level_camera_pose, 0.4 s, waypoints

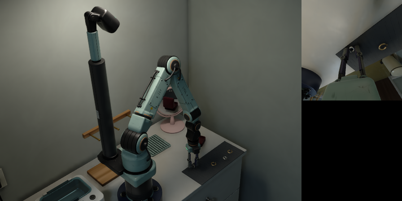R 114 1076 1203, 0 100 0, 95 0 32, 17. Camera 1098, -3 53 85, 100 6 0
R528769551500600500595500532017

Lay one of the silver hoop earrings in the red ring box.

R530758560498600502583501556012
